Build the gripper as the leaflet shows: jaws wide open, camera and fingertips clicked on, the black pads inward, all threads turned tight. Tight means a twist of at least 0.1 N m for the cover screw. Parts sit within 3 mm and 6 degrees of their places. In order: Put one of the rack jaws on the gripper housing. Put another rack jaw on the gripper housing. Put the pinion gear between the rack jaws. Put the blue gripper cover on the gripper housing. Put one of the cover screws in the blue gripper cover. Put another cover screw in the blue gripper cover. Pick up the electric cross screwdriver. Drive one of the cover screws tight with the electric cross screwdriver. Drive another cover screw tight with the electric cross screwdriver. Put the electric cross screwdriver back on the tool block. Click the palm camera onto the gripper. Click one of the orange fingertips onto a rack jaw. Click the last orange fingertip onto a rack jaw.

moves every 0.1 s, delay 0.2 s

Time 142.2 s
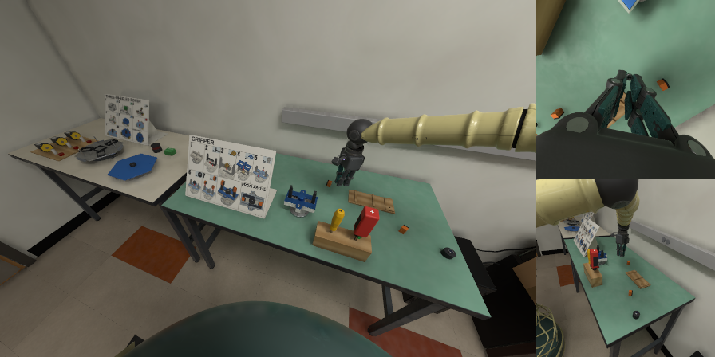C542 R578631392500600500484500599010e645532300

R453503504500470500500
R459506503500473500500
R465508502500477501500
R472509502500482501500
R479510502500486500500
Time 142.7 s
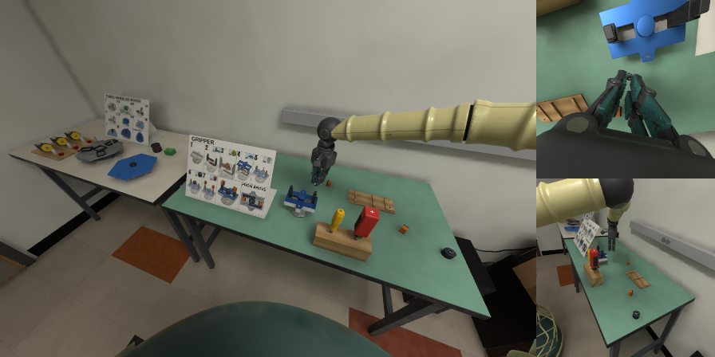C542 R555631394501600499437501577010e633534313

R485511501500490500500
R490511500500493500500
R494510500
R497508500501499501500
R499504500
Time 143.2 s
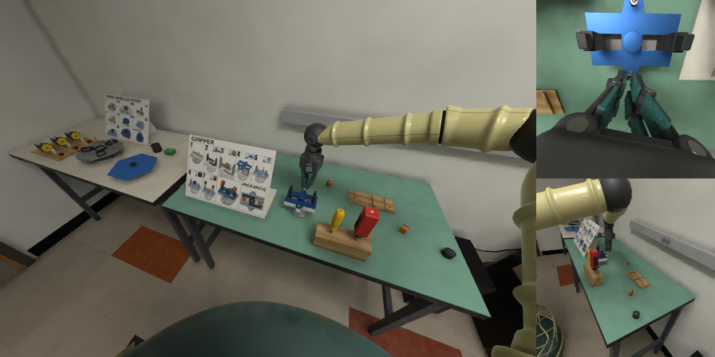C542 R544638395501600499419501558010e627538319

R501501500500500500500
hold
hold
hold
R499501500
